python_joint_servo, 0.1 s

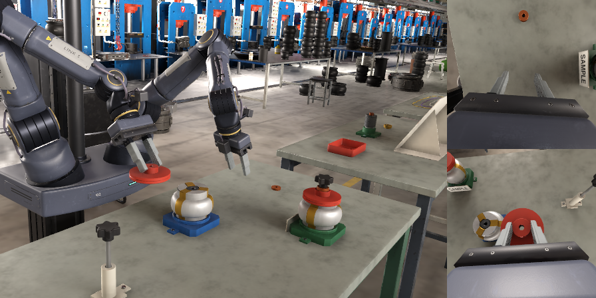R joints 18 12 46 126 -75 40 77, 451 -137 192, 62 0 -78, 1 -100 0, 39. L joints 10 40 36 97 -64 78 -50, 491 196 112, 8 35 -93, 98 -20 0, 55. Torso joints 519. Base. Camera 1200 -877 554, -56 78 -29, 80 60 6
right.servo_j([0.306, 0.205, 0.796, 2.198, -1.315, 0.701, 1.339])
right.gripper.move(0.039)
left.servo_j([0.173, 0.703, 0.626, 1.690, -1.110, 1.368, -0.870])
left.gripper.move(0.055)
torso.move(0.519)
base.move(0.000, 0.000, 0.000)

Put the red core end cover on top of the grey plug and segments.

right.servo_j([0.216, 0.386, 0.815, 2.123, -1.413, 0.706, 1.285])
right.gripper.move(0.028)
left.servo_j([0.288, 0.634, 0.591, 1.816, -1.305, 1.239, -1.046])
